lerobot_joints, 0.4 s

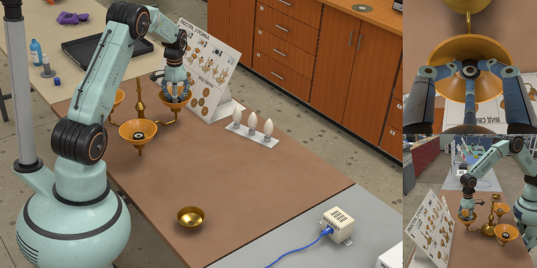R joints -19 36 85 -3 52 -23, 523 187 108, -1 0 -100, 72 70 0, 32, tips 0 -24 146, 21 11 146, -21 13 146. Torso joints 287. Base. Camera -629 -1047 1150, 59 56 -58, 69 -72 0
{"j1.pos": -19.2, "j2.pos": 36.0, "j3.pos": 85.4, "j4.pos": -2.7, "j5.pos": 52.2, "j6.pos": -23.3, "grip.pos": 23, "thumb_x.pos": 0.0, "thumb_y.pos": -23.8, "thumb_z.pos": 146.2, "index_x.pos": 21.3, "index_y.pos": 11.4, "index_z.pos": 146.2, "middle_x.pos": -20.5, "middle_y.pos": 12.7, "middle_z.pos": 146.3, "t1.pos": 286.9, "forward.pos": 0.0, "left.pos": 0.0, "turn_left.pos": 0.0}

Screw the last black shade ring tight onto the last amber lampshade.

{"j1.pos": -19.2, "j2.pos": 35.8, "j3.pos": 85.7, "j4.pos": -2.5, "j5.pos": 51.8, "j6.pos": 23.5, "grip.pos": 12, "thumb_x.pos": 0.0, "thumb_y.pos": -10.0, "thumb_z.pos": 140.1, "index_x.pos": 4.3, "index_y.pos": 2.6, "index_z.pos": 137.8, "middle_x.pos": -4.5, "middle_y.pos": 0.8, "middle_z.pos": 138.3, "t1.pos": 287.0, "forward.pos": 0.0, "left.pos": 0.0, "turn_left.pos": 0.0}
